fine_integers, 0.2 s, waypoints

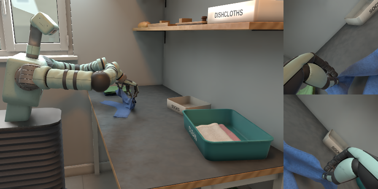R 611 -46 906, 12 1 -99, 99 1 12, 1, tips 13 31 105, 18 45 105, 4 44 105. L 589 214 906, 12 3 -99, -97 -21 -12, 1, tips 12 -32 105, 18 -45 106, 4 -46 105. Base. Camera 272 -1450 1272, 26 94 -24, 96 -27 0
61142,-4633,90599,21480,21747,1360,82,1286,3096,10478,1777,4504,10525,358,4372,10516,58857,21422,90623,-23641,19155,-1121,52,1231,-3215,10467,1792,-4465,10553,364,-4590,10524,0,0,0

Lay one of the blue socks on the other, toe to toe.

58223,-5015,87843,21309,21574,1694,0,1290,3259,10410,1771,4410,10494,361,4290,10475,55910,21018,87930,-23451,19004,-1451,0,1324,-3366,10405,1757,-4293,10530,364,-4562,10515,-13,22,3
